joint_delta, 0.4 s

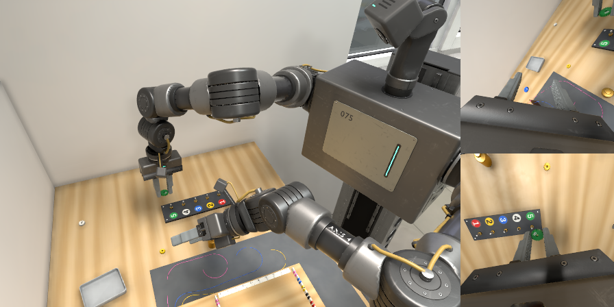R joints 114 -18 117 106 68 12 -73, 518 -362 103, 7 5 -100, 97 -23 6, 24. L joints 92 5 -93 102 -45 -44 -107, 586 -136 169, 65 -55 -52, -69 -16 -70, 61. Torso joints 651. Base. Camera 789 262 790, -50 -59 -64, -77 64 0

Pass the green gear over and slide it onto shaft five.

R451497487503481493434476 L500500500500500500500500 B500500500
